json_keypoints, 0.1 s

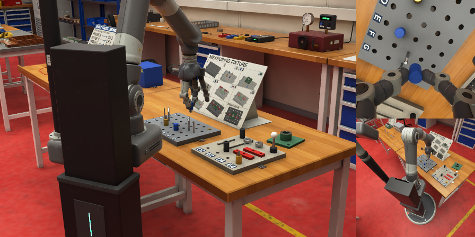R 535 -27 141, -1 -1 -100, 100 -7 -1, 16, tips 0 -21 175, 30 95 176, 0 18 178, -30 95 177. Base. Camera -1105 -778 674, 85 42 -32, 44 -90 -3
{"arm": {"points": [535.4, -26.5, 260.6, 516.8, -26.1, 140.7, 552.4, -28.6, 140.5], "thumb": [0.0, -21.0, 175.2], "index": [30.3, 95.4, 176.4], "middle": [0.0, 17.9, 177.7], "ring": [-30.3, 94.6, 176.5]}, "base": [0.0, 0.0, 0.000]}

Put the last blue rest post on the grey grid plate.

{"arm": {"points": [575.5, 17.5, 247.5, 565.2, 18.0, 127.5, 585.9, 16.6, 127.5], "thumb": [0.0, -6.7, 169.5], "index": [30.3, 95.3, 176.4], "middle": [0.0, -4.2, 168.1], "ring": [-30.3, 94.5, 176.6]}}
